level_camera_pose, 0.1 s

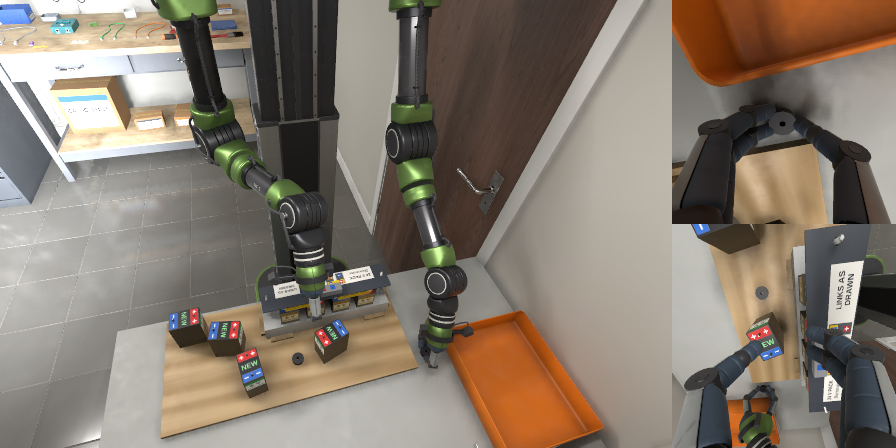R -26 699 405, 0 100 1, -25 -1 97, 47, tips 0 -33 145, 12 32 147, -12 31 147. L 277 885 377, 0 100 0, -6 0 -100, 18, tips 0 18 144, 12 -17 145, -12 -17 145. Base. Camera 901, 3 73 68, 100 -4 0
R493675351500600501475499597047t500500500i500500500m500500500 L569721344500600500494500400018t500500500i500500500m500500500 B500500500

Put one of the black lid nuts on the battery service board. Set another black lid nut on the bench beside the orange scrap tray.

R501673364499600502474498597048t500500499m500501500 L569722344500600500494500400003t500482493i500515494m500515494
